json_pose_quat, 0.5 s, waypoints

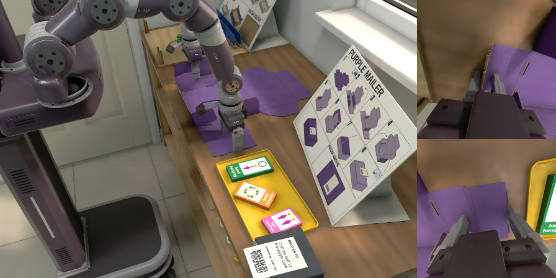R 481 -184 15, 1 5 -100, 0 -100 -5, 90. L 485 230 21, -1 0 -100, -1 -100 0, 27. Base. Camera 179 -1038 793, 20 74 -65, 95 -31 -7
{"right": {"position": [0.481, -0.184, 0.015], "rotation": [0.023, -1.000, -0.001, -0.005], "gripper": 0.090}, "left": {"position": [0.485, 0.230, 0.021], "rotation": [0.001, 1.000, -0.003, -0.004], "gripper": 0.027}, "base": [0.000, 0.000, 0.000]}

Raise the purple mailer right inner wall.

{"right": {"position": [0.481, -0.182, 0.013], "rotation": [0.030, -1.000, 0.000, -0.005]}, "left": {"position": [0.485, 0.230, 0.019], "gripper": 0.000}}
